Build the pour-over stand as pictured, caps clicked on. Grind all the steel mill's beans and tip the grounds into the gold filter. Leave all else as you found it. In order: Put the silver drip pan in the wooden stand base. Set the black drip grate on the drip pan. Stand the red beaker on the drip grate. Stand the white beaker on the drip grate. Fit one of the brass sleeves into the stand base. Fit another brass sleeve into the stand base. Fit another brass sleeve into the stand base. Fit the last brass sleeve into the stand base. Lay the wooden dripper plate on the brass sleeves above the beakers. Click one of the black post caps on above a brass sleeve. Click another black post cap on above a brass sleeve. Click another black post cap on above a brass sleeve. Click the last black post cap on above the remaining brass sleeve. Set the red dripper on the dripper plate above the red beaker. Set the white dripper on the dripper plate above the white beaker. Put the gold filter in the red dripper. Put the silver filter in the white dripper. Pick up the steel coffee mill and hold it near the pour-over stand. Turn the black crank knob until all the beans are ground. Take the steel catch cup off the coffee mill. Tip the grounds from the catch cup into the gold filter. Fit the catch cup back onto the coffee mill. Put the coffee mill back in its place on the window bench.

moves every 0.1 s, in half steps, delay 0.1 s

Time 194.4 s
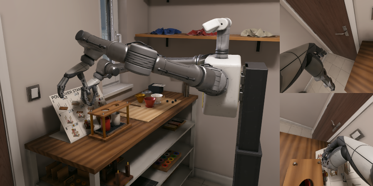C515 R428611624500600500411500454010t516535634i526561636m507562635r489547560e526561681 L424574549500600500591499542104t509510633i525388635m507387635r489387631e502526490

R506530501t496509497
R504522501t496509497
R504512501t496509497
R504506501t496509498
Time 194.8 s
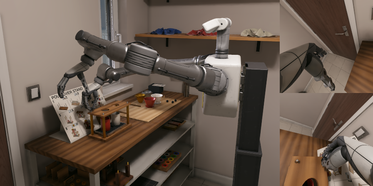C515 R428617623500600500411500454010t516535634i526561636m507562635r489547560e527565682 L424574549501600500591499542104t509510633i525388635m507387635r489387631e502526490

Rt496509498
Rt496509498
Rt496509497
Rt496509497
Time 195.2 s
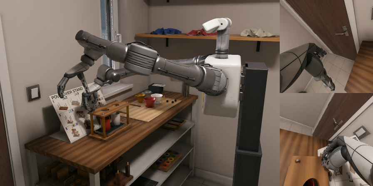C515 R428618623500600500411500454010t516535634i526561636m507562635r489547560e527566681 L424574549500600500591499542104t509510633i525388635m507387635r489387631e502526490

Rt496509497
R504500501t497507498i499497499m500497499
R504502501t498505499i499498499m500498499
R504502501t498503499m500499499r500500501
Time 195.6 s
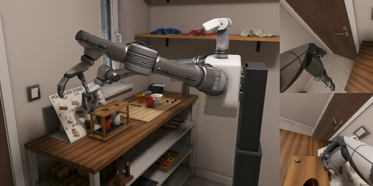C515 R428618623500600500411500454010t516535634i526561636m507562635r489547560e527566681 L424574549500600500591499542104t509510633i525388635m507387635r489387631e502526490

Rt500501500i500499500m500499500r500500501
Rt500500499i501500500m499500500r500500499
Rt500500499i500501500m500501500r500500499
Rt500499500
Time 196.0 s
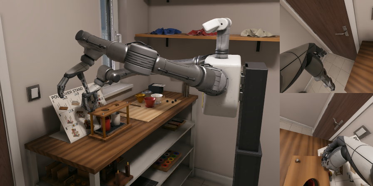C515 R428619623500600500411500454012t516533634i526562636m506563635r489547560e527566681 L424574549500600500591499542104t509510633i525388635m507387635r489387631e502526490

Ri500502500m500501500
Rt499497500i500504500m500504500
Rt499495500i500508500m500508500r500498504
Rt499496500i500508500r500497507
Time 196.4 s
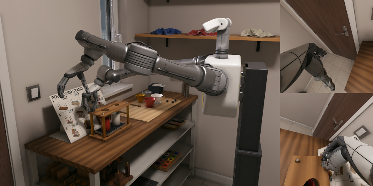C515 R428619623500600500411500454016t516532634i526564636m507565635r489547560e527566681 L424574549500600500591499542104t509510633i525388635m507387635r489387631e502526490

Rt500499500r500498508
Rt500501500r500499506
Rr500500504
R506494503
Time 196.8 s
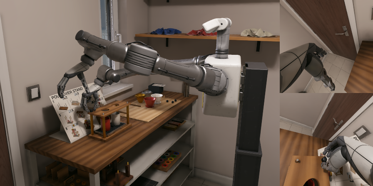C515 R428619623500600500411500454026t515529634i526572636m507571635r489544569e527566681 L424574549500600500591499542104t509510633i525388635m507387635r489387631e502526490

R506482503
R509472508r500500501
R519476518
R526490527
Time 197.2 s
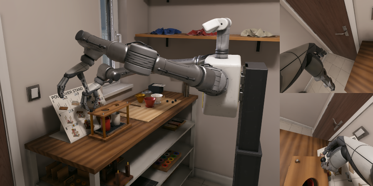C515 R429616624500600500411500454026t515529634i526572636m507571635r489544571e528564684 L424574549501600500591499542104t509510633i525388635m507387635r489387631e502526490

R522504524
R516512515
R509516506
R506522503i499499500
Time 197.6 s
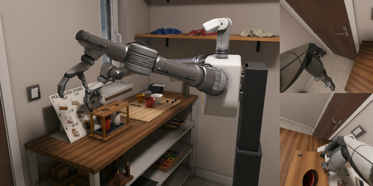C515 R432616628499600500411499454026t515529634i526573636m507571635r489544571e529565688 L425573549500600500591500542104t509510633i525388635m507387635r489387631e502526490

R504530503
R504534503i500498500
R505534505
R507536505
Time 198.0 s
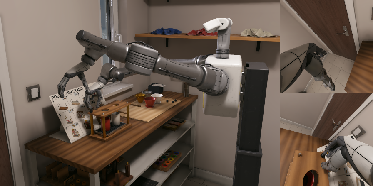C515 R432616627498600498411497454026t515529634i525571635m507571635r489544571e530567689 L425573549500600500591500542104t509510633i525388635m507387635r489387631e501526490

hold
hold
R507516505
R506500503i500500502e492484486
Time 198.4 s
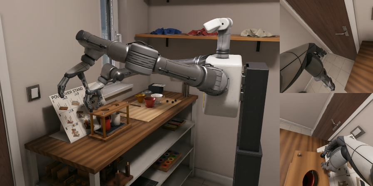C515 R432617627497600498411496454026t515529634i525571634m507571635r489544571e530567689 L425573549500600500591500542104t509510633i525388635m507387635r489387631e501526490

R497494493
R489492482
R488500478
R492510478
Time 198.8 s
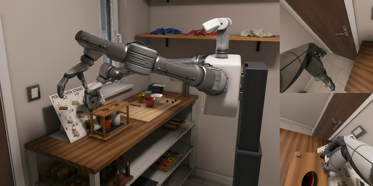C515 R430616625500600499411500454025t515529634i525571636m507571635r489544571e528565684 L424574549501600500591499542104t509510633i525388635m507387635r489387631e502526490

R496518489i500501499
R500518500
R504512503
hold
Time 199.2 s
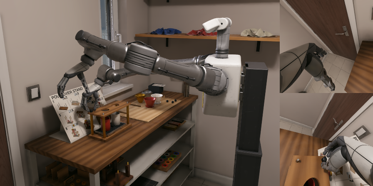C515 R429620623500600500411500454026t515529634i525572635m507571635r489544571e527567682 L424574549500600500591499542104t509510633i525388635m507387635r489387631e502526490

hold
Rt500501500i500499500m500499500
Rt501504500i500496500m500496500
Ri500496500m500496500
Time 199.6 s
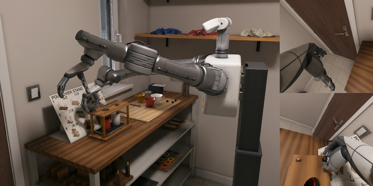C515 R429620623500600500411500454025t515530634i525571635m507571635r489544571e527567682 L425574549500600500591499542104t509510633i525388635m507387635r489387631e502526490

Rt501504500i500495500m500495500
Rt500503500i500495500m500495500
Rt500503500i500495500m500495500
Rt500503500i500495500m500499500
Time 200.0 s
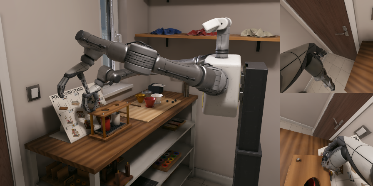C515 R429620623500600500411500454015t516534634i526566635m507566635r489544571e527567682 L424574549501600500591499542104t509510633i525388635m507387635r489387631e502526490

Rt500499500i500495500m500501500
Rt500501499i500499499m500498499
Rt500502499i500500499m500497499r500500499
Rt500502500r500500498
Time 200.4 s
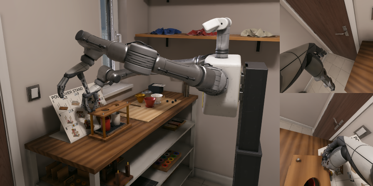C515 R429620623500600500411500454013t516535634i526562636m507565636r489544571e527567682 L424574549501600500591499542104t509510633i525388635m507387635r489387631e502526490

Ri499499500
Rr500500498
hold
R504496501
R504492501
R504488501
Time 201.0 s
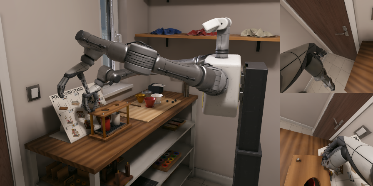C515 R429620623500600500411500454013t516535634i525563636m507565636r489544568e527567682 L424574549500600500591499542104t509510633i525388635m507387635r489387631e502526490

R504488503
R506490503
R506494501
hold
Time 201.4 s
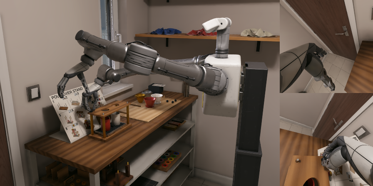C515 R429618623500600500411500454012t516536634i525563636m507564635r489544568e527566682 L424574549501600500591499542104t509510633i525388635m507387635r489387631e502526490

R504498501
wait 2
Rt500499500i500502500m500501500r500500501
Rt499496500i501506500m500505500r500500502
Rt499494500i501508500m500508500r500500503
Rt499495500i500507500
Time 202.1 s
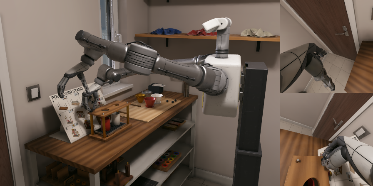C515 R429618623500600500411500454014t516535634i525565635m507565635r489544569e527566682 L424574549500600500591499542104t509510633i525388635m507387635r489387631e502526490

hold
hold
hold
R504494501
R504482501
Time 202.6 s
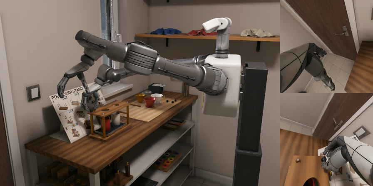C515 R429618623500600500411500454025t515530634i525572635m507572635r489544572e527566682 L424574549500600500591499542104t509510633i525388635m507387635r489387631e502526490

R504468503
R504460503
R504460501
R504468501
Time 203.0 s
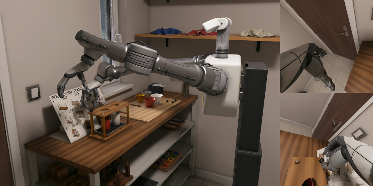C515 R429613623500600500411500454025t515530634i525572635m507572635r489544572e527563682 L424574549501600500591499542104t509510633i525388635m507387635r489387631e502526490

R504482501
R504492503
hold
hold
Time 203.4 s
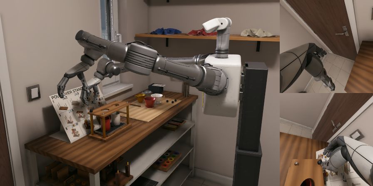C515 R428609623500600500411500454025t515530634i525572635m507572635r489544572e527561682 L424574549501600500591499542104t509510633i525388635m507387635r489387631e502526490

hold
Re496512489
Re497538485
Re496556479
R504500501e495564471
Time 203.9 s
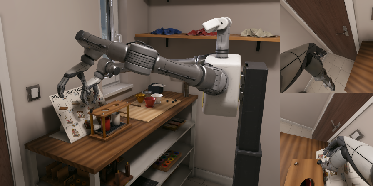C515 R429609623500600500411500454025t515530634i525572635m507572635r489544572e527564682 L425574549500600500591500542104t509510633i525388635m507387635r489387631e502526490

Re496562465
Re499560461
Re499552459
hold
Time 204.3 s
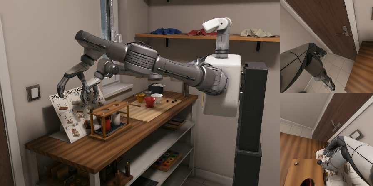C515 R428609623500600500411500454025t515530634i525572635m507572635r489544572e527577677 L424574549501600500591499542104t509510633i525388635m507387635r489387631e502526490

hold
Re498502487
hold
hold
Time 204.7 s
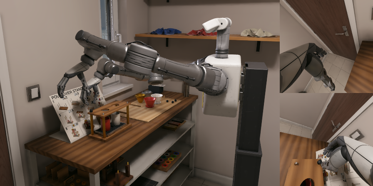C515 R429609623500600500411500454025t515530634i525572635m507572635r489544572e527581674 L424574549500600500591500542104t509510633i525388635m507387635r489387631e502526490

R517498519500502500500t500499500i500501500m500501500
R534500538500504500500
R552504564500506500500
R565506579500508500500t500499500
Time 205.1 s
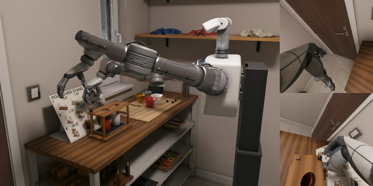C515 R434609630500600500410500456027t515529634i525573635m507573635r489544572e531586682 L424574549501600500591499542104t509510633i525388635m507387635r489387631e502526490

R574506588500510500500
R575506591498510498500
R575508592498510498500
R575508592500512498500
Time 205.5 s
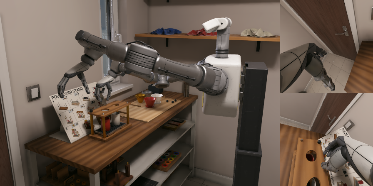C515 R449611649499600499407499463028t515529634i525573635m507573635r489544572e543595700 L425574549501600500591499542104t509510633i525388635m507387635r489387631e502526490

R575508591500514498500
R575508592500514498500
R575508592500514498500
R575508592500514498500
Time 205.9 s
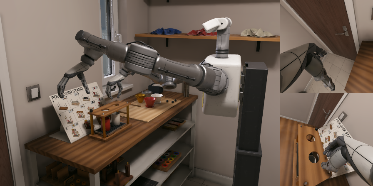C515 R462613666499600500404499471028t515529634i525573635m507573635r489544572e555599711 L424574549501600500591499542104t509510633i525388635m507387635r489387631e502526490

R575508592500514498500e577502560
R573508592500514498500e581502557
R575508592500516498500
R575508591498516498500
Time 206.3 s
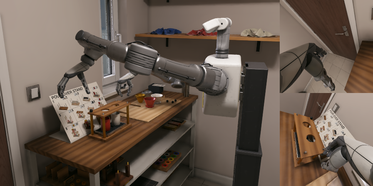C515 R479615687499600500401499483028t515529634i525573635m507573635r489544572e577602726 L425574549501600500591499542104t509510633i525388635m507387635r489387631e502526490

R575508592498516498500
R573510592500516498500
R573510590500516498500
R573510590500516498500
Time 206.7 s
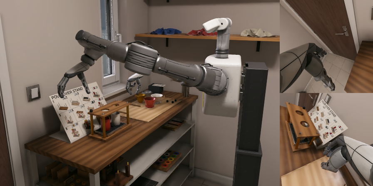C515 R494617706500600499400500495028t515529634i525573635m507573635r489544572e597601735 L425573549501600500591499542104t509510633i525388635m507387635r489387631e502526490

R573510590500516498500
R573510590500516500500
R574510588502518500500
R574512588502518498500
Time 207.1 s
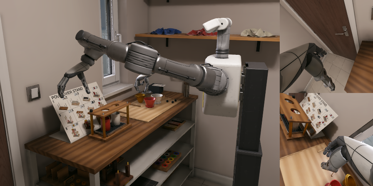C515 R509619726500600499400500507028t515529634i525573635m507573635r489544572e617598739 L425573549501600500591499542104t509510633i525388635m507387635r489387631e502526490

R574512588500516498500
R574514588500514500500e576490497
R574514588500516500500e572490494
R572516588500516498500
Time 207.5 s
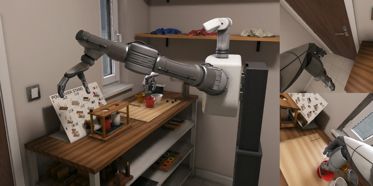C515 R523622742500600499401500517028t515529634i525573635m507573635r489544572e631596739 L425573549501600500591499542104t509510633i525388635m507387635r489387631e501526490

R572518588502514498500
R572518588502514498500
R572520586502514500500
R572524586500514500500
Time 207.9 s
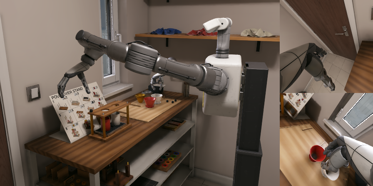C515 R539627764500600499404500528028t515529634i525573635m507573635r489544572e648592737 L425573549500600500591500542104t509510633i525388635m507387635r489387631e501526490

R572530586500514498500
R571534584502512498500
R565544579502510498500
R559552569502510500500
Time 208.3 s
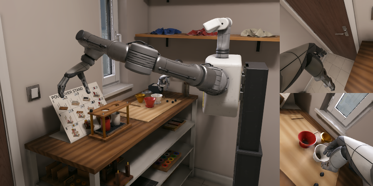C515 R552633780500600499407500536028t515529634i525573635m507573635r489544572e655592735 L425573549500600500591500542104t509510633i525388635m507387635r489387631e501526490

R542556550502508500500
R527552529502506498500
R514542513500504498500
R506526503
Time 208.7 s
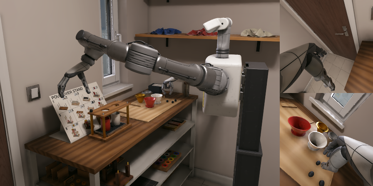C515 R560646790500600499409501541028t515529634i525573635m507573635r489544572e657597732 L425573549500600500591500542104t509510633i525388635m507387635r489387631e501526490

R500514498502502500500
hold
R501502496
R502502498
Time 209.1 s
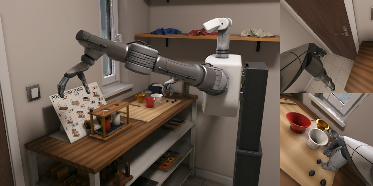C515 R560648790500600500409500542028t515529634i525573635m507573635r489544572e657599732 L425573549500600500591500542104t509510633i525388635m507387635r489387631e501526490

hold
hold
R501498496
hold
hold
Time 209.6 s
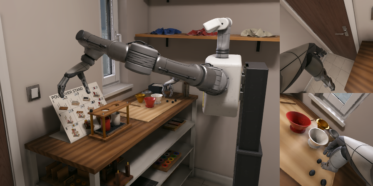C515 R560649790500600500409500542028t515529634i525573635m507573635r489544572e657599731 L425573549500600500591500542104t509510633i525388635m507387635r489387631e501526490

hold
hold
hold
R499496496
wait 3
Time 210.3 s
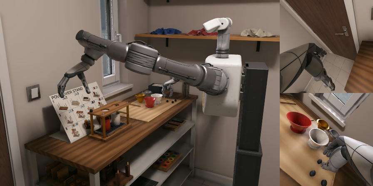C515 R560649790500600500409500542028t515529634i525573635m507573635r489544572e657599731 L425573549500600500591500542104t509510633i525388635m507387635r489387631e501526490

R498514498
R496532497
R498542498
R500542498
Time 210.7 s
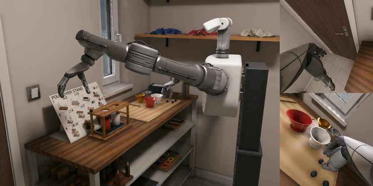C515 R559654790500600500409500542028t515529634i525573635m507573635r489544572e655602731 L425573549500600500591500542104t509510633i525388635m507387635r489387631e501526490

R501530496
R501516496
R502506498
hold
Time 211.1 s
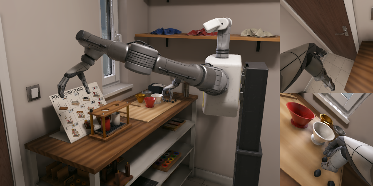C515 R559659789500600500409500542028t515529634i525573635m507573635r489544572e654604730 L425573549500600500591500542104t509510633i525388635m507387635r489387631e501526490

hold
Rt500501500i500498500m500498500
Rt501505500i500495500m500495500
Rm500495500
Ri500495500m500495500
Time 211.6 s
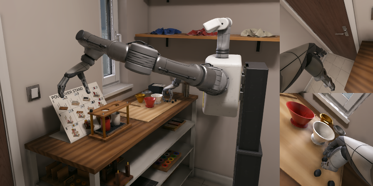C515 R559659790500600500409500542020t516533634i525569635m507569635r489544572e654605730 L425573549500600500591500542104t509510633i525388635m507387635r489387631e501526490

Rt501503500i500495500m500495500
Rt501503500i500495500m500495500
Rt501504500i500495500m500495500
Rt500499500i500495500m500499500
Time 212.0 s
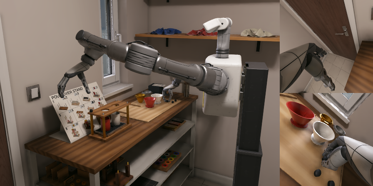C515 R559659790500600500409500542012t516535634i526563636m507564636r489544572e654605730 L425573549500600500591500542104t509510633i525388635m507387635r489387631e501526490

Rt500501500i500499500m500498500
Rt501507498i499498499m500496498r500500499
Rt501513496i499496498m499494497r500500497
Rt501512496m499495497
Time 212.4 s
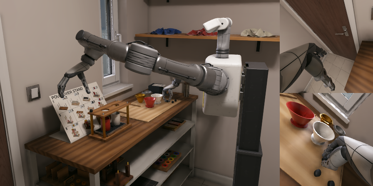C515 R559659790500600500409500542011t516535634i525562636m507563636r489544571e654605730 L425573549500600500591500542104t509510633i525388635m507387635r489387631e501526490

Rt501511497i499495498r500500497
Rt501510498m500495498r500500497
Rt501510498r500500497
Rt501510497r500500497
